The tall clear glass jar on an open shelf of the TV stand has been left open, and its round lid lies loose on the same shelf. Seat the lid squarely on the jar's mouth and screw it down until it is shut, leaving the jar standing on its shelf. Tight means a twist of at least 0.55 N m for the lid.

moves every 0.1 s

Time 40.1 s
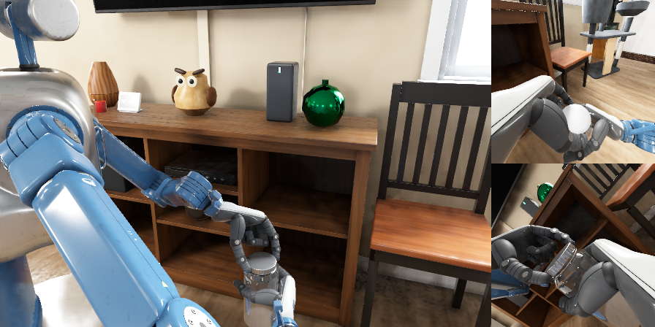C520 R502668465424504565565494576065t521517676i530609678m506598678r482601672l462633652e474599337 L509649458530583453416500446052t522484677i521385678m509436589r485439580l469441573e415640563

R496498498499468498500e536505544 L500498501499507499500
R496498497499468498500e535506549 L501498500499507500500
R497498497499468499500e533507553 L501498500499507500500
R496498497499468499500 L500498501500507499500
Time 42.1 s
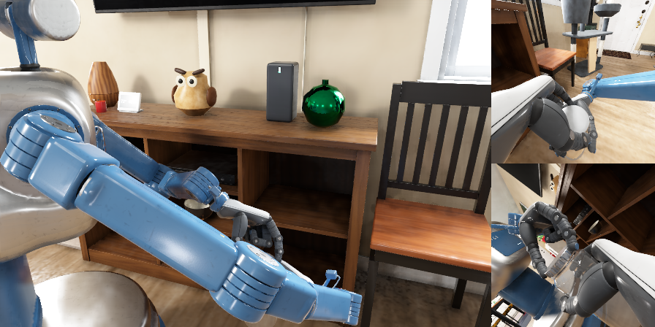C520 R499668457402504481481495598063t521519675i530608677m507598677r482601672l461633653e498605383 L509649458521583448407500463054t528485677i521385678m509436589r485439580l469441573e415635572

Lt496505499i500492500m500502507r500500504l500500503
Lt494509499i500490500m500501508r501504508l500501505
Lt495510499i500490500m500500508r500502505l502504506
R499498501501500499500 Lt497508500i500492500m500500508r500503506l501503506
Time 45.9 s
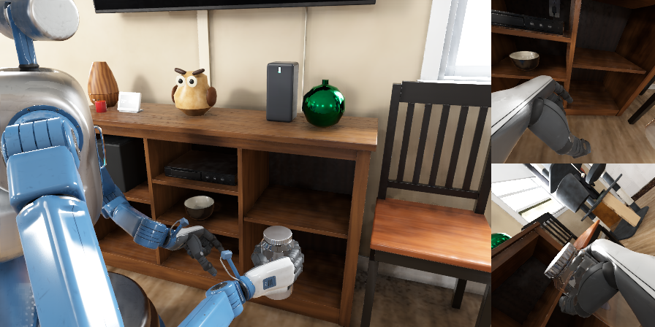C520 R526657492517504598598493484064t521518676i530608678m507598677r482602672l461628654e448628339 L472688514566574491486500401073t521498677i521369678m509438606r486443594l470445584e357659575

R530471548499506500500 L498501502
R530472548499506500500
R530472548499506500500
R530471548499505500500
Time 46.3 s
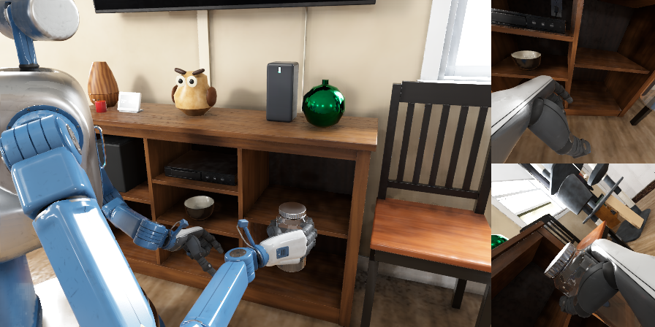C520 R540646511524504597597494476064t521519676i529609677m507598677r482601672l460628654e458636358 L471688514566574492487500401073t521498677i521369678m509438606r486443594l470445584e356660574

R529472548498505500500
R530473548498505500500
R528477549498505500500
R526483551499504500500
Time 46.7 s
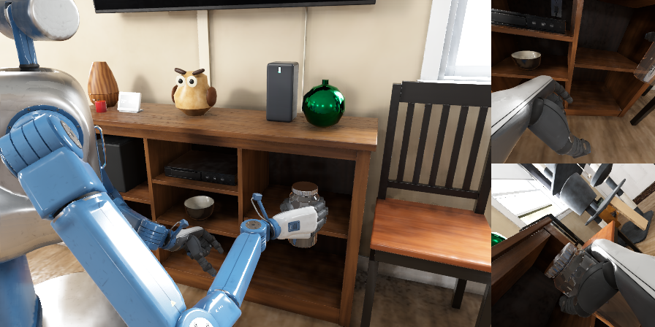C520 R553637531530504595595494470064t521519676i529609677m507598677r482601672l460628654e470639379 L471688514566575492487500401073t521498677i521369678m509438606r486443594l470445584e356660574

R523489552
R522493552499502500500e520496557
R522494552t503522498m499498499r500497499l501500500e518494557
R522495553498502500500
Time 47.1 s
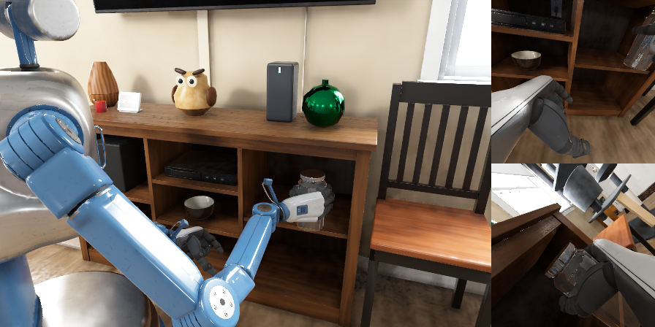C520 R563635553532503595595493469063t521519676i529609677m506598677r482601672l460628654e477639402 L471688514566575492487500401073t521498677i521369678m509438606r486443594l470445584e356660574

R520498553
R519498552
R519500550
R518501550e510480557
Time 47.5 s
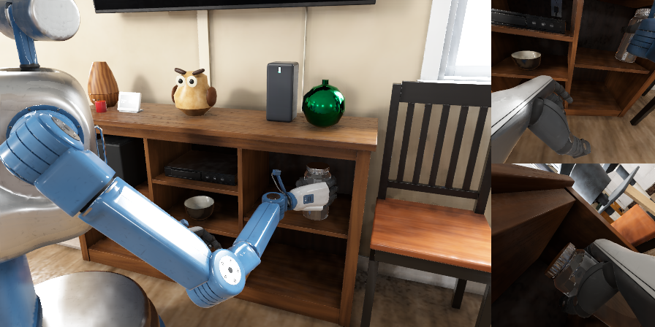C520 R572636575532504595595493468063t521519675i529609677m506598677r482601672l461628654e479636427 L471688514566575492487500401073t521498677i521369678m509438606r486443594l470445584e356660574

R518502549499500501500
R518500549
R516502545
R513502538498501500500
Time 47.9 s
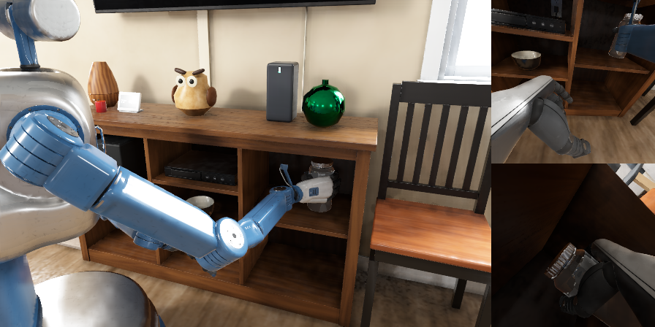C520 R579638595530503595595493470063t521519675i529609677m506598677r482601672l461628654e481627451 L471688514566575492487500401073t521498677i521369678m509438606r486443594l470445584e356660574

R510504528e498475544
R505505517e500480530
R503505509e500486519
R502505505498501501500t502522499m500499500l500501500e500490514
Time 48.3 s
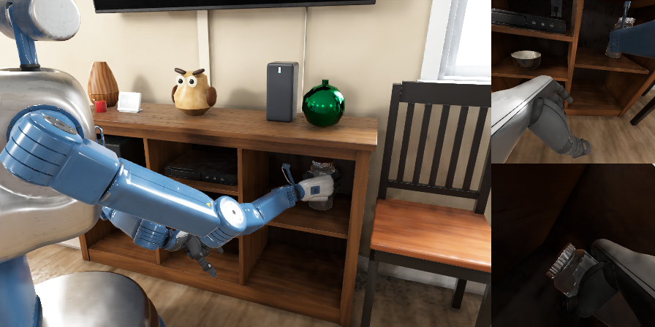C520 R582641603531503595595493469063t521519675i529609677m506598677r482601672l461628654e480619463 L471688514566574491487500401073t521498677i521369678m509438606r486443594l470445584e356660574

R501504504e500490513
R500502504e500490511
R501500502e501492508
Re500496505
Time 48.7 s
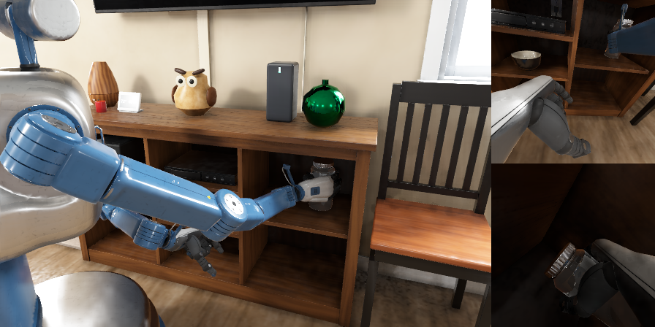C520 R583643605531504595595493469064t522518676i529609677m506598677r482601672l460631654e481616466 L471688514566574491487500401073t521498677i521369678m509438606r486443594l470445584e356660574

hold
hold
Rt500523498r500498500l501500500
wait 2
Rr500497500l500504498 L500500499
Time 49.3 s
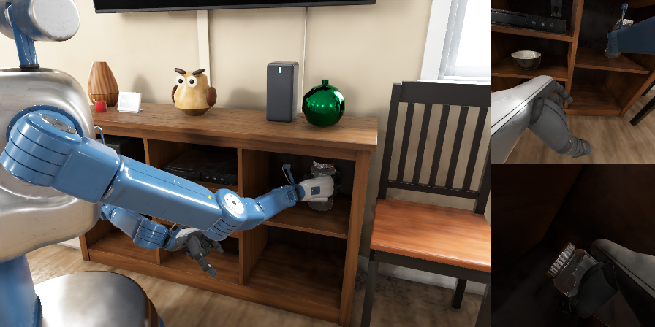C520 R583643605531505595595493469064t522518676i529609677m506598677r482601672l461632653e481616466 L471688514566574491487500401073t521498677i521369678m509438606r486443594l470445584e356660574

hold
L500499499
Rt499522498l500502499
R499500499500500501500t499519499i500489499
Rt499508500i500495500r500499500l500501500
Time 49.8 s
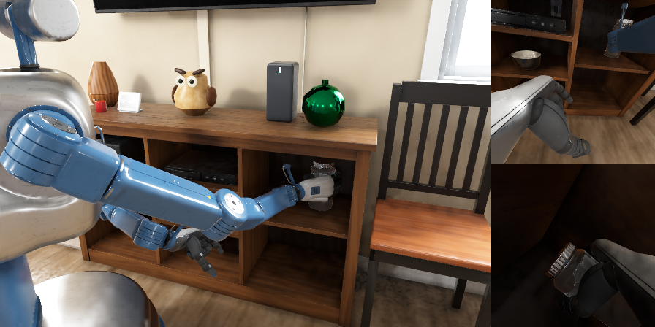C520 R583643605532506595595494469064t522518676i530608677m506598677r482601672l461633653e481616466 L471688514566574491487500401073t521498677i521369678m509438606r486443594l470445584e356660573

Rt501500500i500501500m500501500r500501500
Rt501500500
Rt501500500m500501500r500501500l500501500
Ri499500500m500501500r500501500
Rt499499500i500501500m500503500r500502500l500501499
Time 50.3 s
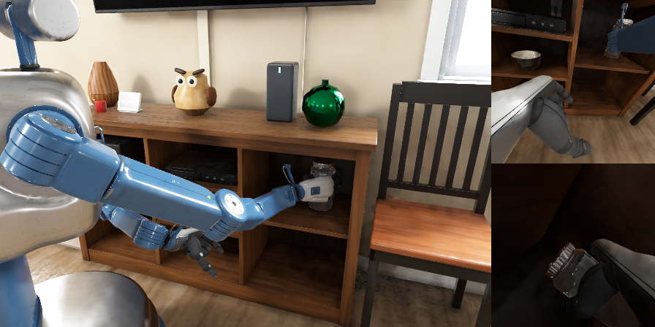C520 R583643605532506595595494469069t524515676i530611677m506599678r482603673l460634652e481616466 L471688514566574491487500401073t521498677i521369678m509438606r486443594l470445584e356660573

Rt498496500i500506500m500508500r500506500l500506497
Rt498491500i500511500m500514500r501507500l500509496
Rt498488500i500512500m500518500r500516500l500510495
Rt499488500i500510500m500519500r500518500l499511494
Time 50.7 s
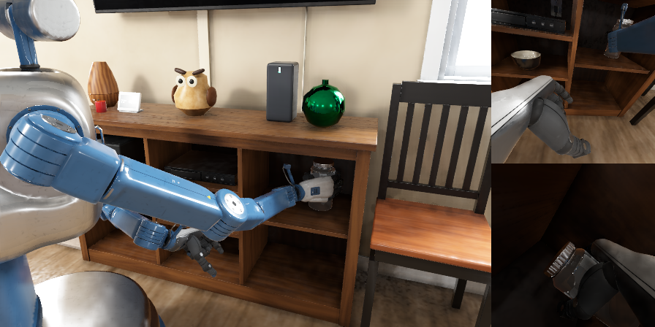C520 R583643605531506595595494469092t522505676i529622678m506614678r482613673l461640650e481616466 L471688514566574491487500401073t521498677i521369678m509438606r486443594l470445584e356660573

Rt500491500i500509500m500516500r500519500
Rt500492500i500509500m500513500r500515500
Rt500491500i500510500m500511500r500512500
Rt500493500i500510500m500511500r500510500l499504498
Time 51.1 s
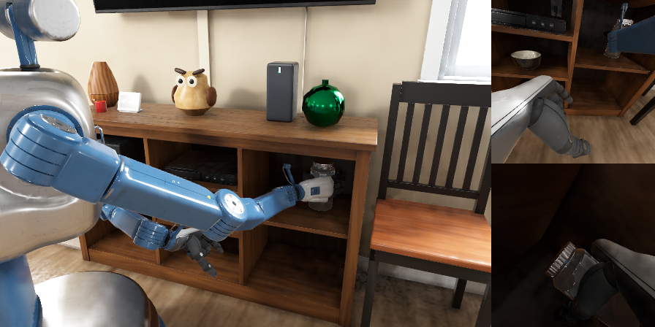C520 R583643605531506595595494469121t521493676i530635678m505634678r482636673l461643648e481616466 L471688514566574491487500401073t521498677i521369678m509438606r486443594l470445584e356660573

Rt500492499i500508501m500511500r500510500
Ri500503501m500508500r500508500
Ri500502500
Rt500499500i500503499
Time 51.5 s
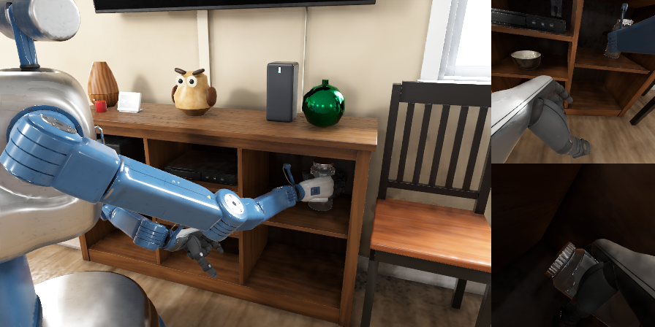C520 R583643605531506595595494469137t521485675i530642678m505645678r482646673l460647646e481616466 L471688514566574491487500401073t521498677i521369678m509438606r486443594l470445584e356660573

Rt500501501
hold
Rt500503501
hold
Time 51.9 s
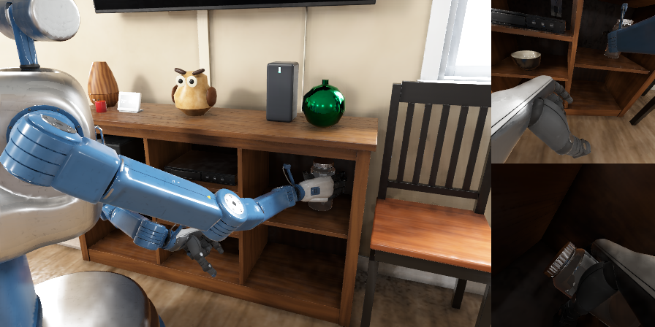C520 R583643605532506595595494469137t521486676i530646677m505646678r482647673l460647646e481616466 L471688514566574491487500401073t521498677i521369678m509438606r486443594l470445584e356660573

hold
R499497499t501502501e502495503
hold
hold
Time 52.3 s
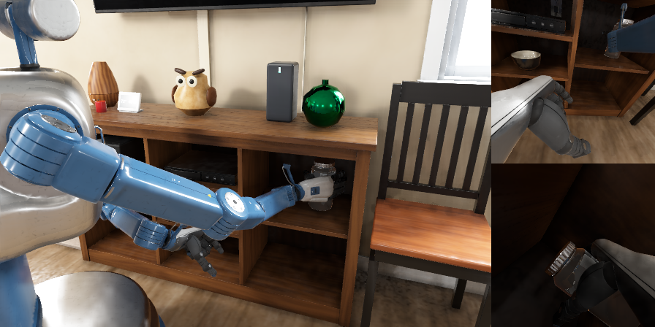C520 R583643605532506595595494469137t522488676i530646677m505646678r482647673l460647646e482616466 L471688514566574491487500401073t521498677i521369678m509438606r486443594l470445584e356660573

hold
Ri500499501
hold
R499497498t499501500e503496502
Re504494501
